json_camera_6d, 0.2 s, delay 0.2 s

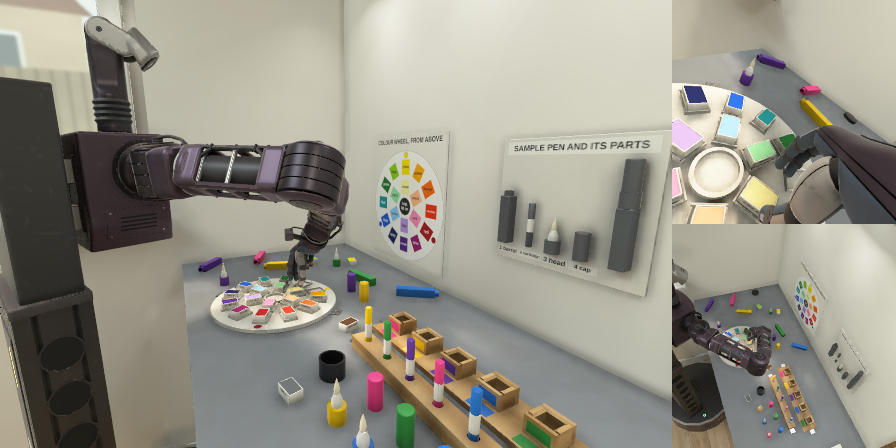R -98 139 850, -11 99 12, -44 -16 88, 37, tips 12 15 104, 20 63 105, 5 64 105, -8 34 54, -18 33 49. Base. Camera 349, -1 -98 -19
{"arm": {"position": [-0.098, 0.139, 0.850], "rotation": [-0.890, -0.043, -0.453, -0.442, -0.160, 0.883], "gripper": 0.037, "thumb": [0.012, 0.015, 0.104], "index": [0.020, 0.063, 0.105], "middle": [0.005, 0.064, 0.105], "ring": [-0.008, 0.034, 0.054], "little": [-0.018, 0.033, 0.049]}, "base": [0.000, 0.000, 0.000]}

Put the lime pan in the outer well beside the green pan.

{"arm": {"position": [-0.095, 0.107, 0.911], "rotation": [-0.980, -0.066, -0.186, -0.172, -0.174, 0.970], "gripper": 0.037, "thumb": [0.012, 0.015, 0.104], "index": [0.020, 0.063, 0.105], "middle": [0.005, 0.064, 0.105], "ring": [-0.008, 0.034, 0.055], "little": [-0.018, 0.033, 0.050]}, "base": [0.000, 0.000, 0.000]}
